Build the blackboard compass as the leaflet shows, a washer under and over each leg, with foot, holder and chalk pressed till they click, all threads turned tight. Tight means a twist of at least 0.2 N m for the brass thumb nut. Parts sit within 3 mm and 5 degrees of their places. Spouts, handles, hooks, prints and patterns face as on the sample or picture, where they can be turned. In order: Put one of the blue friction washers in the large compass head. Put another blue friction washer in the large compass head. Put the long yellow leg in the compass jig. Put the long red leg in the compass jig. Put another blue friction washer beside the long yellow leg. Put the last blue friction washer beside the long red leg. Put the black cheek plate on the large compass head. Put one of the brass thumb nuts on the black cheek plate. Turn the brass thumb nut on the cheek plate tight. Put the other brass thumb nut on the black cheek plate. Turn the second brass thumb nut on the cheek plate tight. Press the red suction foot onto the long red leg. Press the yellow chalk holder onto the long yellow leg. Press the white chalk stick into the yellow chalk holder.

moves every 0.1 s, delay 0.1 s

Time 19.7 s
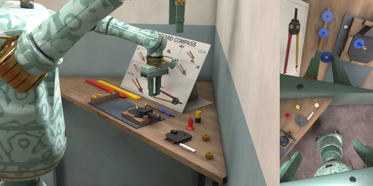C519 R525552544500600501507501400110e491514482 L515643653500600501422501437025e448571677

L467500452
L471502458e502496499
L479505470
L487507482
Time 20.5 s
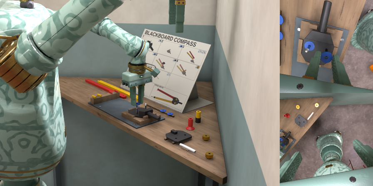C519 R525552544500600501507501400110e491514482 L499644629500600500422500437025e447569677

L499501499
L499503500
L499504500
L500505500
L500505500
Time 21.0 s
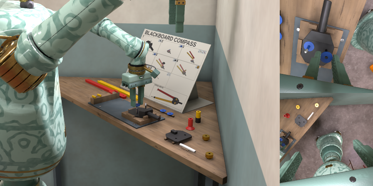C519 R525552544500600501507501400110e491514482 L499645629500600500422500437025e447570677

L499505500
L499505499
L500505499
L500503500
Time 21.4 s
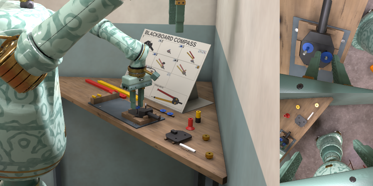C519 R525552544500600501507501400110e491514482 L499647629500600500422500437025e448571677

L500502500
L499501501
hold
L499501500
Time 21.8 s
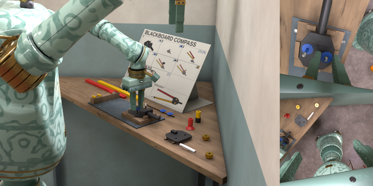C519 R525552544500600501507501400110e491514482 L499649629500600500422500437025e448572677

L499501499
L499502499
L500503499
L500505500
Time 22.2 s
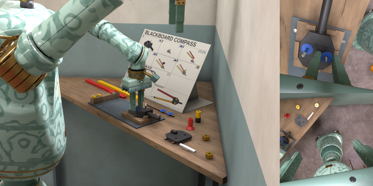C519 R525552544500600501507501400110e491514482 L498649629500600500422500437025e448572677

L499506500
L499505500
L500505500
L500505500
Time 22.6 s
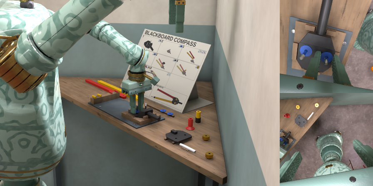C519 R525552544500600501507501400110e491514482 L498652629500600500422500437025e448573677

L499505500
hold
hold
L500500500
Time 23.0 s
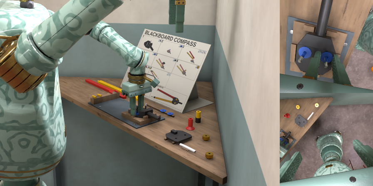C519 R525552544500600501507501400110e491514482 L498654629500600500422500437025e448574676

hold
L500500500500501500511
hold
hold
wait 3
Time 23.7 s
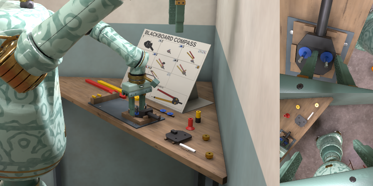C519 R525552544500600501507501400110e491514482 L499654629500600500422500438036e448574676

L499493500
L499484500
L500473502
L500467508
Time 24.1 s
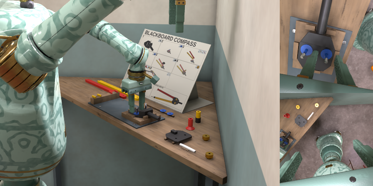C519 R525552544500600501507501400110e491514482 L498649629500600500422500438036e448573677

L498477527
L496491548
L495498560
L495500562
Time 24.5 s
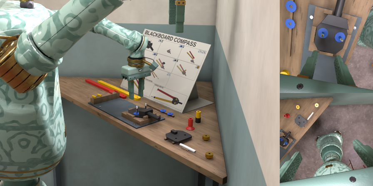C519 R525552544500600501507501400110e491514482 L498641644500600500422500438036e439569681

L496500562
L496499563
L495499563
L495501561
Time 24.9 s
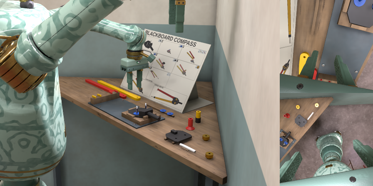C519 R525552544500600501507501400110e491514482 L496641672500600500422500438036e428569684

L496508550
L497516538
L499518520
L500516506e505501499
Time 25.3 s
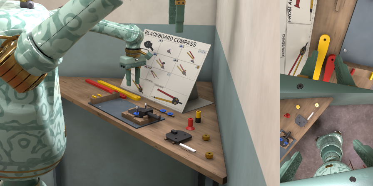C519 R525552544500600501507501400110e491514482 L495646691500600499422499438036e425570685

L500510500
hold
hold
hold
L503505499
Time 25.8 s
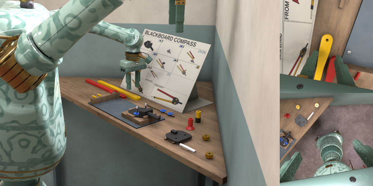C519 R525552544500600501507501400110e491514482 L495649692500600500422500438036e427570685

L505512499
L503517499
L501519500
L500518500
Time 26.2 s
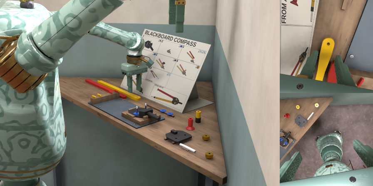C519 R525552544500600501507501400110e491514482 L497654692500600500422500438036e429572684

L499515500
L500508499
hold
hold
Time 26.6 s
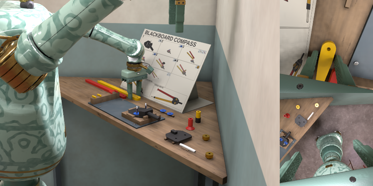C519 R525552544500600501507501400110e491514482 L497661691500600500422500438036e431575683

L499499500
hold
hold
L500500500500500500483
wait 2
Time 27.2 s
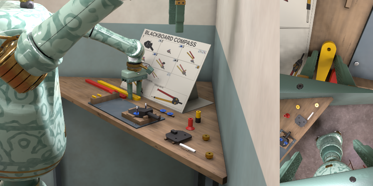C519 R525552544500600501507501400110e491514482 L497661692500600500422500438027e431575683

hold
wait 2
L499492500
L499483499
L500472499
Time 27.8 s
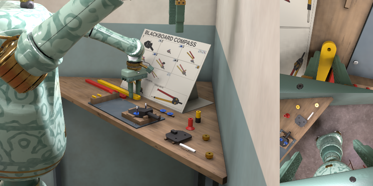C519 R525552544500600501507501400110e491514482 L497657692500600500422500438027e430573684

L500463498
L499462491500500500500
L499467480
L500479462500498500500
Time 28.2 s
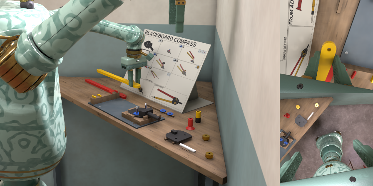C519 R525552544500600501507501400110e491514482 L497642687501600500422501438027e425569685

L499490447500497501500
L499497439500498501500e507495499
L499499436499498500500
L499500436499497500500
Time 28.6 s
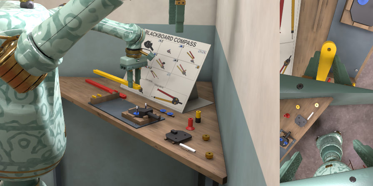C519 R525552544500600501507501400110e491514482 L496640666500600501424501435027e426568685

L499500436499497501500
L499501440500498501500
L499503447500498500500
L498507464
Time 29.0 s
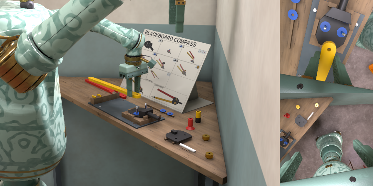C519 R525552544500600501507501400110e491514482 L495640641500600501427501432027e436568682

L499509481
L499507492
hold
hold
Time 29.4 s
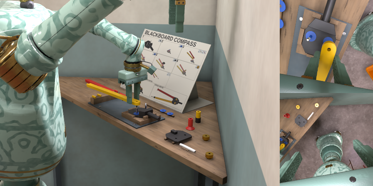C519 R525552544500600501507501400110e491514482 L495643633500600500428500431027e442569680

hold
L500500500
L500502501
L500504501
L500505500
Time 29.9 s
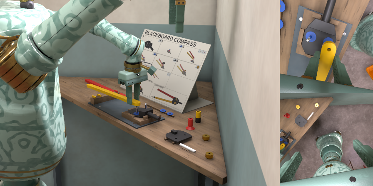C519 R525552544500600501507501400110e491514482 L495644633500600500427500431027e442570680

L500505500
L499505500
L500505500
L500505500
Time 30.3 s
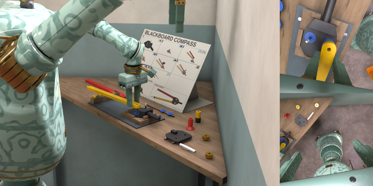C519 R525552544500600501507501400110e491514482 L495646633500600500427500431027e442571680

L500503500
L500502500
hold
L499502500
hold
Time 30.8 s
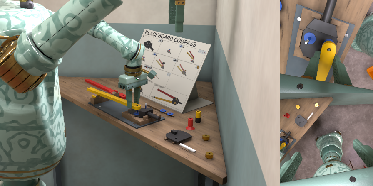C519 R525552544500600501507501400110e491514482 L495647633501600500427500431027e442572680

L499503499
L499504499
L499505500
L500500500
L499500499
hold
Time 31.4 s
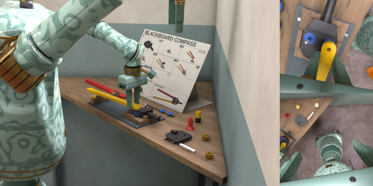C519 R525552544500600501507501400110e491515482 L495647633501600500428500431027e442572680

L499500499
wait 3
L499500499
hold
L499500500501501501500
hold
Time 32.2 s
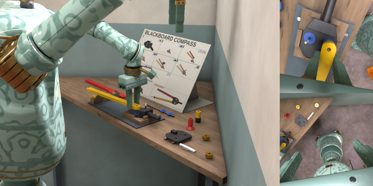C519 R525552544500600501507501400110e491514482 L495647633500600500428500431027e442572680

L499501501500500501500
L498501501
L498501500
L498502499
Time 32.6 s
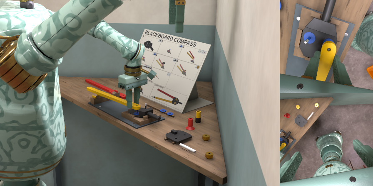C519 R525552544500600501507501400110e491514482 L495647633500600500427500431027e442572680

L499504499
L499506499
L499507500
L500500500500500501500
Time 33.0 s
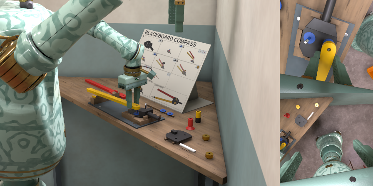C519 R525552544500600501507501400110e491514482 L495648633501600500427501431027e442572680

L499499499
hold
hold
hold
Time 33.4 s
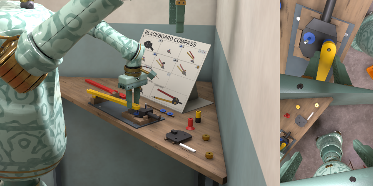C519 R525552544500600501507501400110e491515482 L495648633500600500427500431027e442572679

hold
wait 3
L500500500
L500500501
L499500501
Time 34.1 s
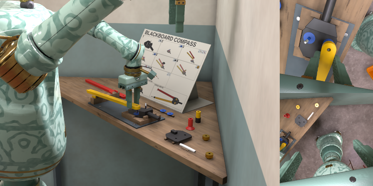C519 R525552544500600501507501400110e491514482 L495648633500600500427500431027e442572679

L498500501
L498500500
L499501499
L499503499501501500500
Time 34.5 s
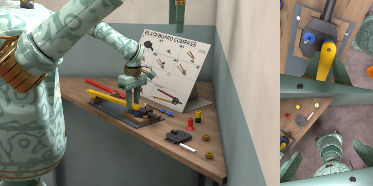C519 R525552544500600501507501400110e491514482 L495648633500600500427500431027e442572680

L500504499
hold
hold
hold
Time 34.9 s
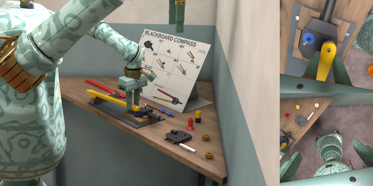C519 R525552544500600501507501400110e491514482 L495649633499600501427500432027e443572679

L499501499499500499500
L499503499499499499500
L499504499
L500505499
L500504499
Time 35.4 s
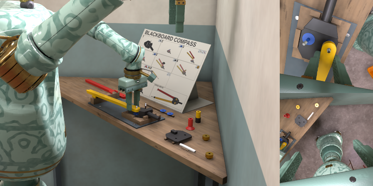C519 R525552544500600501507501400110e491514482 L495650633499600501428501431027e443573679

L500503500
L500502500498501499500
L500502500499502499500
L500502500
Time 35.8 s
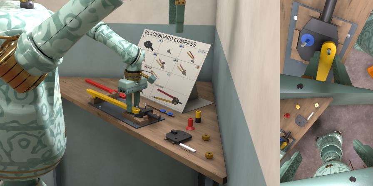C519 R525552544500600501507501400110e491514482 L495652633499600501427500431027e443573679

L500502500
L499501500
L499501500
L499501500500499501500
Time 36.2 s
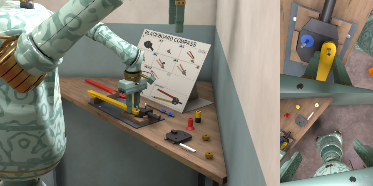C519 R525552544500600501507501400110e491514482 L495652633501600500426500432027e443574679

hold
hold
L499501500501500500510
L499500500501500500507
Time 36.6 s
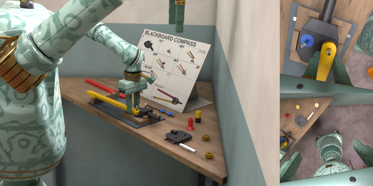C519 R525552544500600501507501400110e491514482 L495653633501600499427500432029e442574679

L499499499
hold
hold
hold
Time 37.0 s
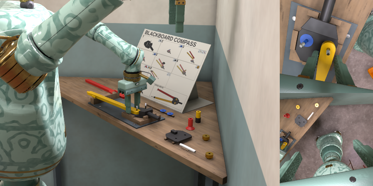C519 R525552544500600501507501400110e491514482 L495653633501600500427500432034e443574679

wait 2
L500492500500500500503
L499484501
L498475504
L496471512
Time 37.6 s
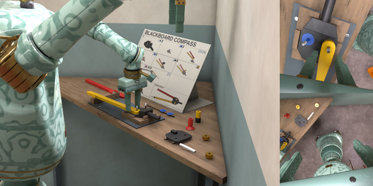C519 R525552544500600501507501400110e491514482 L494648633501600500427500432037e441571680

L492480530500501501500
L488493548499502501500
L485499557499502500500
L484500560500502500500
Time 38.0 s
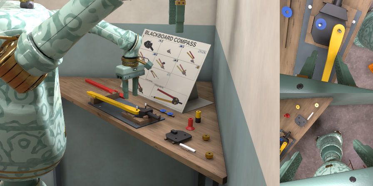C519 R525552544500600501507501400110e491514482 L492641646500600500426500433037e431569684

L484500560501502500500
L485500560501502500500
L485499560501502500500
L485500559500502500500
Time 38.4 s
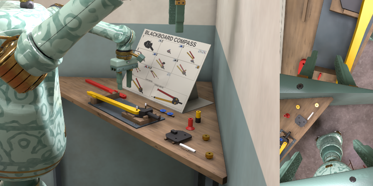C519 R525552544500600501507501400110e491514482 L486641672500600499424500435037e416568686

L486504553500502500500
L488508544501502500500
L493512527
L498513509
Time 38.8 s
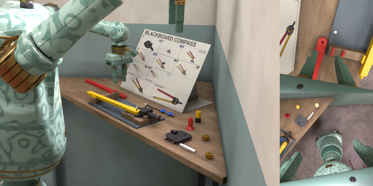C519 R525552544500600501507501400110e491514482 L480643695500600499422499438037e410568686

L500509500
hold
L500500499
hold
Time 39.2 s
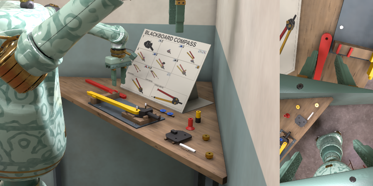C519 R525552544500600501507501400110e491514482 L479647697500600500422500438037e411568686

L499500501500500500488
L495500506
L489501514
L483502524500501500500
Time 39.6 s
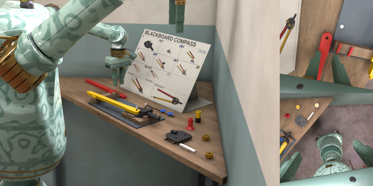C519 R525552544500600501507501400110e491514482 L479647698500600500422500438025e411568686

L478503530
L482509525
L489516515
L496519506501500500500
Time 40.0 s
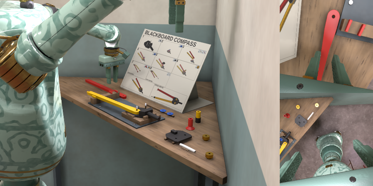C519 R525552544500600501507501400110e491514482 L471651710500600499421499438025e408569686

L498520502
L499519501
L500516500
L500509500
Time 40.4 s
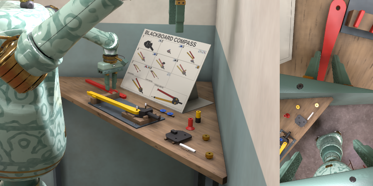C519 R525552544500600501507501400110e491514482 L470658711500600500421500438025e410570686

hold
hold
hold
hold
L500499499500500500486
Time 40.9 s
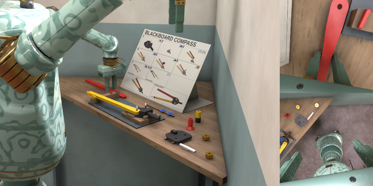C519 R525552544500600501507501400110e491514482 L470661711500600500421500438025e411571686

hold
hold
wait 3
L500492500
L500483500
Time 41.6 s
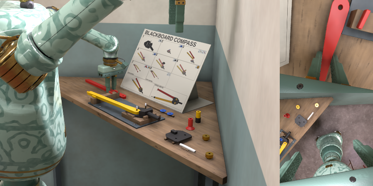C519 R525552544500600501507501400110e491514482 L470661711500600500421500438019e411571686

L499471499
L500462498
L504462490
L509468479499501500500
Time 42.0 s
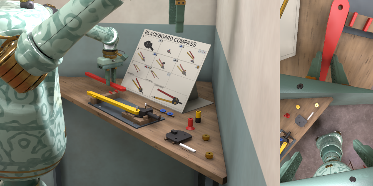C519 R525552544500600501507501400110e491514482 L470649711500600500421500438019e407568686

L516480464499502500500
L523491450500502500500
L526497442500503500500
L526499440
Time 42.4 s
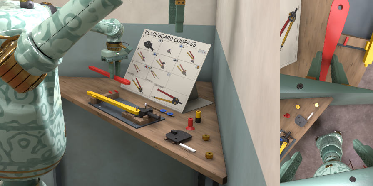C519 R525552544500600501507501400110e491514482 L477640696500600501420501440019e406567686

L526500441499503500500
L526500442499503500500
L525501445500503500500e535504497
L522502451500502500500
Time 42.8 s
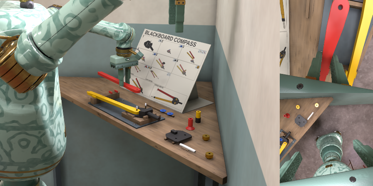C519 R525552544500600501507501400110e491514482 L488640671500600500418500443019e417570686

L514505467
L507509482
L502507493
hold
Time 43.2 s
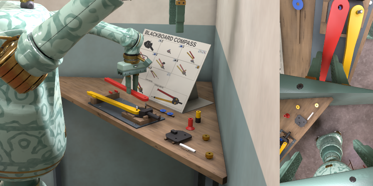C519 R525552544500600501507501400110e491514482 L494642656500600500417500445019e429571684

hold
hold
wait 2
L500499501
hold
